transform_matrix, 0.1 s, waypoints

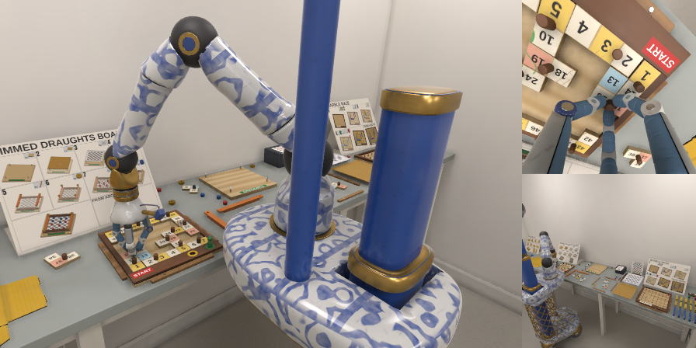R 382 296 31, 0 -1 -100, -5 100 -1, 13, tips 0 -14 146, 13 7 146, -13 7 146. Base. Camera -388 562 542, 68 -64 -36, -67 -74 3
matrix: -0.999 -0.051 0.004 0.382 -0.051 0.999 -0.010 0.296 -0.003 -0.010 -1.000 0.031; gripper: 0.013; thumb: 0.000 -0.014 0.146; index: 0.013 0.007 0.146; middle: -0.013 0.007 0.146
base: 0.000 0.000 0.000

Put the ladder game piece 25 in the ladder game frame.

matrix: -0.999 -0.051 0.004 0.382 -0.051 0.999 -0.010 0.294 -0.004 -0.010 -1.000 0.045; gripper: 0.022; thumb: 0.000 -0.020 0.146; index: 0.017 0.009 0.146; middle: -0.018 0.010 0.146
